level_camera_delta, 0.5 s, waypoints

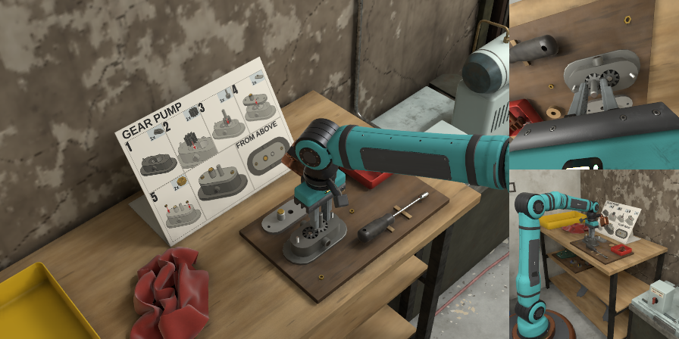R 73 1111 1004, 0 100 0, -77 0 -64, 24. Camera 1190, -5 69 73, 100 7 0

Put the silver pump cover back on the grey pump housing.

R498477502500501500506
